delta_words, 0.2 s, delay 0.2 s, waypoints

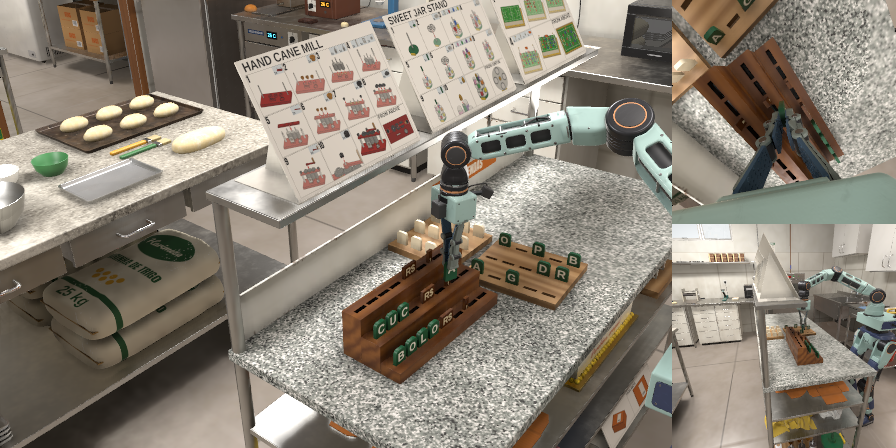R 238 874 1419, 0 100 0, 48 0 -88, 8. Base. Camera 1046, -2 48 88, 100 4 0

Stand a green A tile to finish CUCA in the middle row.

R left 77 up 7 near 52 ccw 15 close 7 B500500500
